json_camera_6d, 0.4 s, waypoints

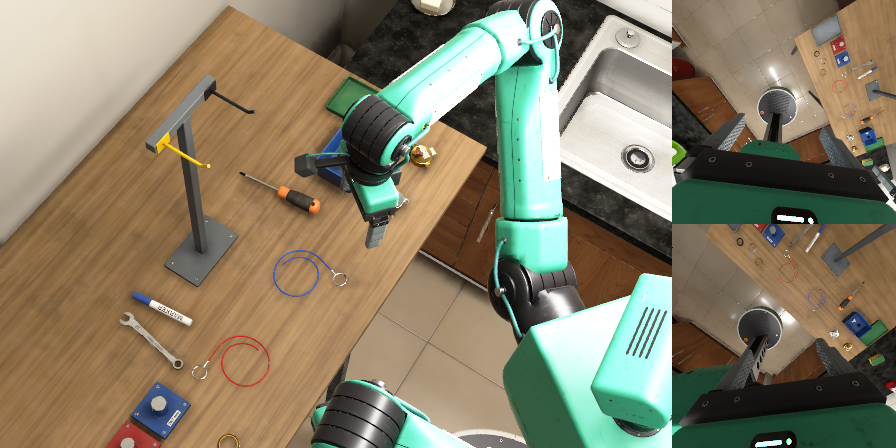R 36 -18 1347, -8 49 87, -35 -83 44, 92. L 8 290 1030, -6 47 88, -33 -84 43, 110. Camera 1781, 6 -47 -88
{"right": {"position": [0.036, -0.018, 1.347], "rotation": [-0.934, 0.266, -0.237, -0.347, -0.829, 0.438], "gripper": 0.092}, "left": {"position": [0.008, 0.290, 1.030], "rotation": [-0.943, 0.261, -0.207, -0.327, -0.841, 0.431], "gripper": 0.110}}

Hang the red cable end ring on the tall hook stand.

{"right": {"position": [0.002, 0.011, 1.458], "rotation": [-0.902, 0.273, -0.333, -0.409, -0.785, 0.464], "gripper": 0.078}, "left": {"position": [0.008, 0.290, 1.030], "rotation": [-0.943, 0.260, -0.208, -0.327, -0.841, 0.430], "gripper": 0.110}}
